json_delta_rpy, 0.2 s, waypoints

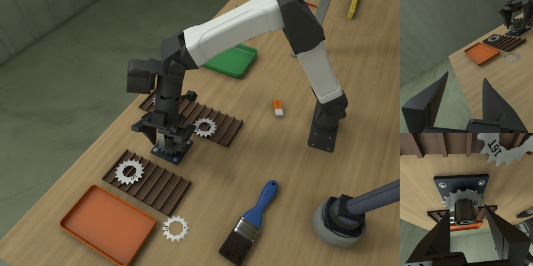R 432 -45 39, -3 51 -86, -100 -5 0, 75. L 282 344 108, 88 -41 -26, -48 -69 -55, 75. Camera 188 340 665, 23 -57 -79, -93 -37 -1

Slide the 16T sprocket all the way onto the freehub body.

{"right": {"position": {"x": 0.5, "y": 0.3, "z": 18.2}, "rotation": {"roll": 0.1, "pitch": -0.2, "yaw": 0.0}}}
